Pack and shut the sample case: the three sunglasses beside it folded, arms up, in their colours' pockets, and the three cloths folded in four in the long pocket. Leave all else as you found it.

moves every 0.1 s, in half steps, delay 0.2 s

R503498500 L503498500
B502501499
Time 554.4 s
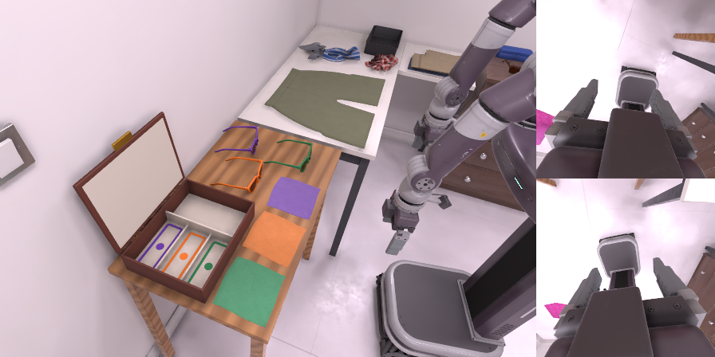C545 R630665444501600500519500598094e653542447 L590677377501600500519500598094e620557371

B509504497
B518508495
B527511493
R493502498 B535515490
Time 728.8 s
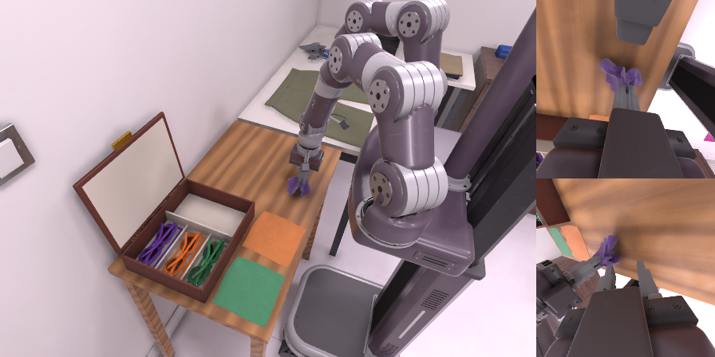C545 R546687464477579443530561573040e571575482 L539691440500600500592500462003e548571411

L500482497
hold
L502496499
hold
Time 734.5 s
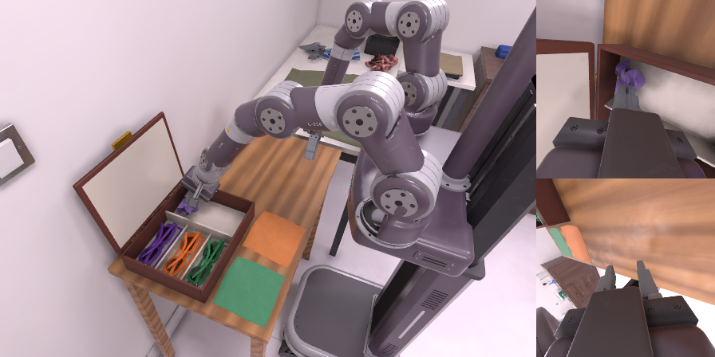C545 R546687464477579443530561573040e571575482 L450692416458589518582546466003e512586383

L512514493505500514500
L512512493505500514500
L511508494504500509500e531532484
L508504497505500506500e514514492
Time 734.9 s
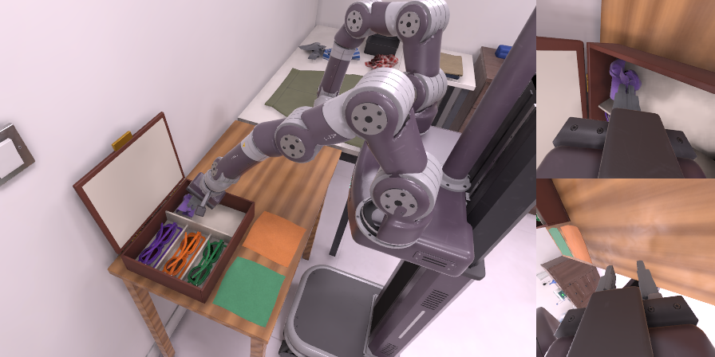C545 R546687464477579443530561573040e571575482 L452695415449584521577555468003e522596378

L503502498502500503500e502502499
hold
hold
hold
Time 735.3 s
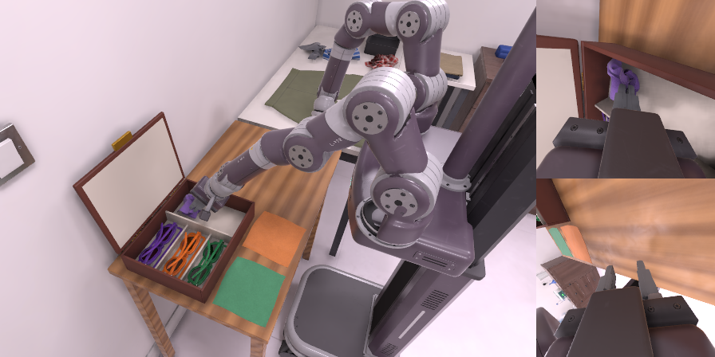C545 R546687464477579443530561573040e571575482 L453697415446581523575558469003e526601376

hold
L502490499498500497500
L502480499497500492500
L502468499495500486500
L503460498492500483500
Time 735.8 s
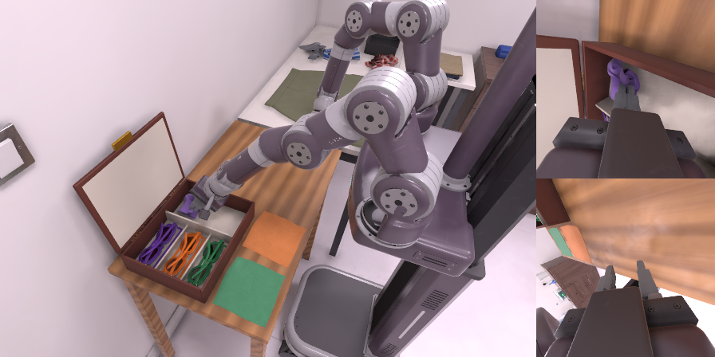C545 R546687463477579443530561573040e571575482 L453695415447582522576557468003e525599376

L503460498491500482500
L503466498492500479500
L506472498493496480500
L508480497497486482500
